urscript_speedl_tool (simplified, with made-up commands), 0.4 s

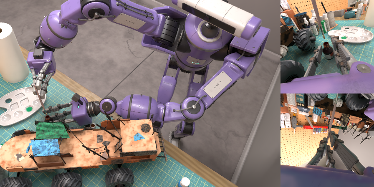R -305 652 516, 15 -1 -99, 99 -2 15, 4. L -293 827 502, -95 27 -15, -15 0 99, 35. Camera 875, 7 78 63, 100 -9 0

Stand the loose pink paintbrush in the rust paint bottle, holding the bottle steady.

right: speedl(in_tool([0.024, -0.003, 0.001, 0.00, 0.00, 0.00]), a=5)
right: rq_move(255)
left: speedl(in_tool([0.000, 0.000, 0.000, 0.00, 0.00, 0.00]), a=5)
left: rq_move(194)
